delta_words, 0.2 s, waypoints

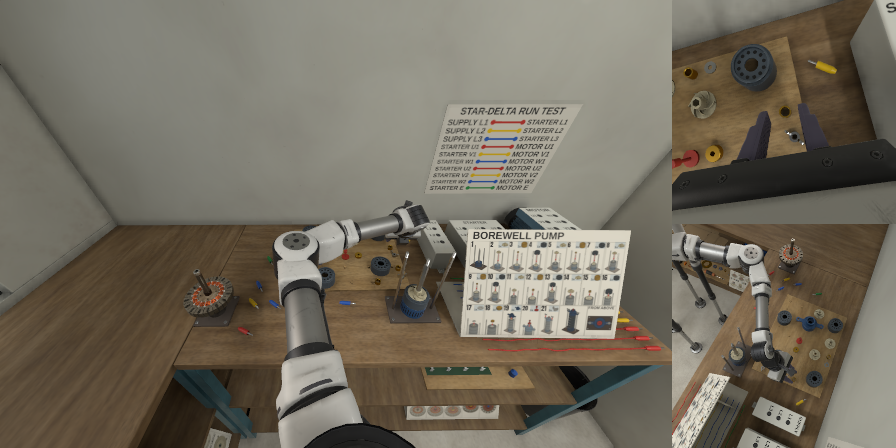R 220 548 649, -1 82 58, 100 1 1, 35. Base. Camera 625, 0 59 80, 100 0 0

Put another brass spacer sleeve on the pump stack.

R left 2 down 21 away 19 tipaway 1 B500500500
